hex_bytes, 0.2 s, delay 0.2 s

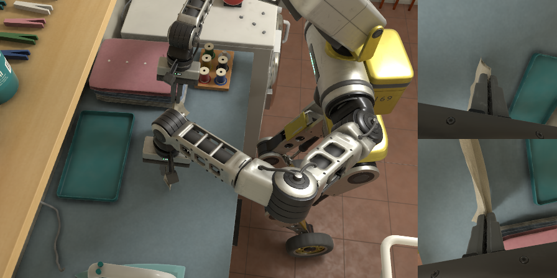R -113 936 716, -15 97 -19, -99 -14 7, 2. L -128 936 484, -15 99 1, -99 -15 7, 3. Base. Camera 1089, -2 85 52, 100 2 0

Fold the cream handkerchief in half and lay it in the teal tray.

8048648287B17F47EDF8780C86382A7A9806802F85800800800
